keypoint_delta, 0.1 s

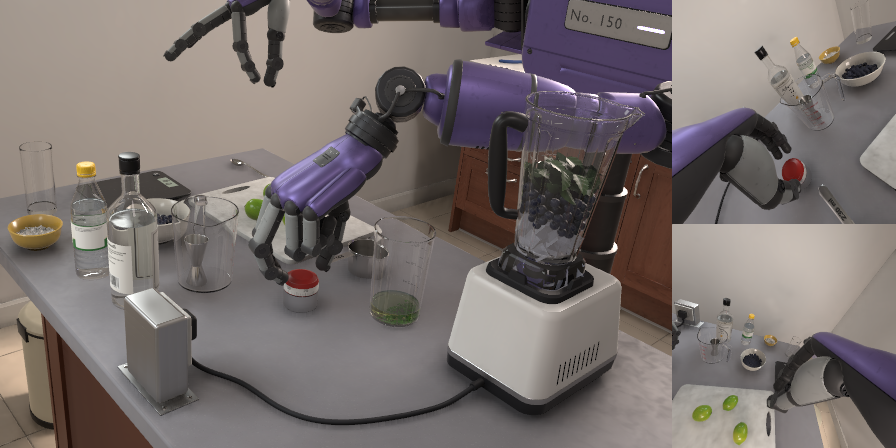R -144 378 1571, 4 97 -23, -93 -5 -35, 97, tips 33 57 223, 36 91 217, 8 268 178, -30 253 170, -67 216 148. L -14 598 1115, 1 100 0, 88 -1 48, 62, tips 27 -40 217, 41 -128 219, 11 -129 218, -17 -71 113, -38 -69 102. Camera 682, 3 42 91, 100 -8 0

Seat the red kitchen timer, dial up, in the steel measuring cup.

R500500500t500500500l500500501 L500514501496500497504499502t500502501r500500501l501500500
